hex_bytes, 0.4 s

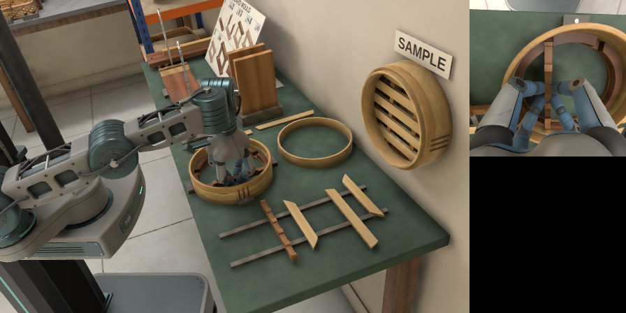R -105 688 837, -2 100 8, 45 -6 89, 15, tips 0 -17 156, 18 0 157, 0 18 156, -17 0 156. Base. Camera 720, -9 59 80, 99 15 0

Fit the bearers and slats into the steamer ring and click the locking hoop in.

81181583988D77D800FEB80D7F3801800800800800800800800800800800800800
